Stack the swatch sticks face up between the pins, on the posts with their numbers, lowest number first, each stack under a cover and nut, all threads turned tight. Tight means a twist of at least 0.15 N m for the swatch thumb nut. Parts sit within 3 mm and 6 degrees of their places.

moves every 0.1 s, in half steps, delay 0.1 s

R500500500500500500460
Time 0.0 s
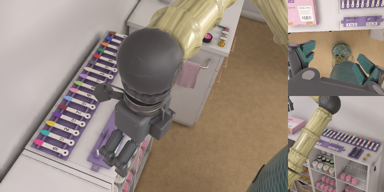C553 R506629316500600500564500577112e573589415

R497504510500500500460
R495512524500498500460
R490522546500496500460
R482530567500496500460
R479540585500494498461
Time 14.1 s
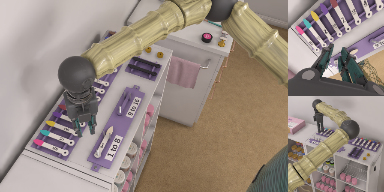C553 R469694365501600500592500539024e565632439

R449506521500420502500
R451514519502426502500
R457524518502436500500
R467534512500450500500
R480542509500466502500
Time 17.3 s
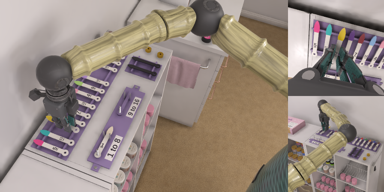C553 R455699371500600500544500590013e558642435

R547482480500570498500
R551494479500576500500
R553500477500580500500
R553500477498580498500
R553500479498580498500
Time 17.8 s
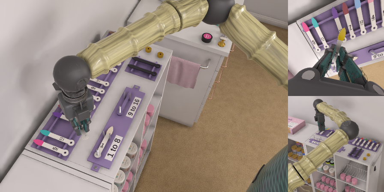C553 R468695365499600501590500544013e564633439

R553502479500578500500e521476513
R547504480500570500500
R537506484500558498500
R527510489498544498500
R519510491500528500500
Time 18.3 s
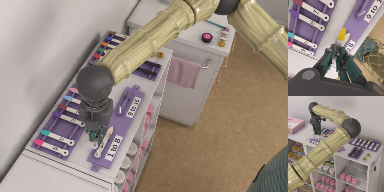C553 R481696360500600501598500478013e569626442

R510506497500514500500
R504502496500506500500
R500502498
hold
hold
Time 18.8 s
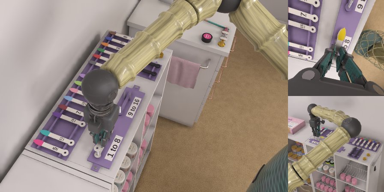C553 R484697359500600500593500464013e570625442

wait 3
R500502500
R500506500
R500510500
R500510498
R500510498
R500510500
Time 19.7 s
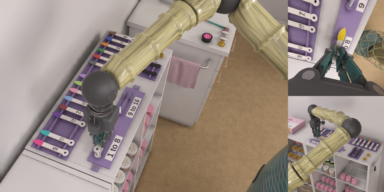C553 R484699359500600500593500464013e569626442

R500512500
R500512500
R500510500
R500510500
R500510500
